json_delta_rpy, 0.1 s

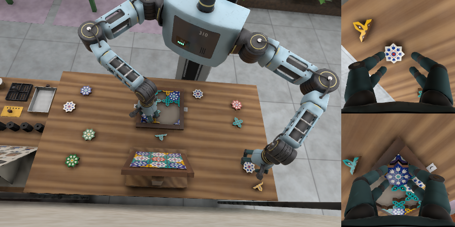R 411 -60 48, 0 0 -100, -35 -94 0, 39, tips 19 -27 131, 19 28 131, -19 28 131, -19 -27 131. L 402 467 59, 0 -1 -100, -3 -100 1, 52, tips 19 34 130, 19 -34 131, -19 -34 131, -19 34 131. Base. Camera 733 147 897, -41 -12 -91, -44 89 8

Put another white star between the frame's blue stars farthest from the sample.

{"right": {"grip": 0.21}, "left": {"position": {"x": 0.0, "y": 1.3, "z": -2.0}}}
